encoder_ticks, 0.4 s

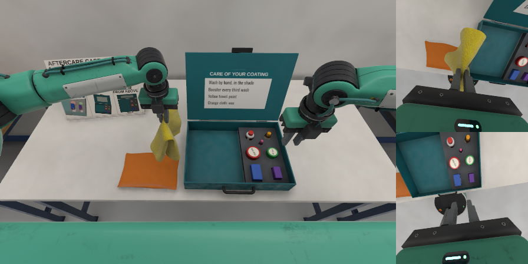R joints 111 62 -118 133 -91 76 -112, 420 -270 331, 1 0 -100, 1 -100 0, 24. L joints 78 35 -85 108 80 -91 71, 537 115 289, 0 0 -100, -2 -100 0, 8. Torso joints 806. Base. Head 0 54. Camera 129 -1 786, 58 0 -82, 0 -100 0
3306,2757,702,3562,1017,2917,777,24,2936,2447,1076,3276,2957,1017,2857,8,806,0,0,2048,2047,2668

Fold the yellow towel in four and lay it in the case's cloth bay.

3306,2757,702,3563,1017,2917,777,24,2936,2447,1076,3277,2957,1017,2857,5,806,0,0,2048,2047,2668
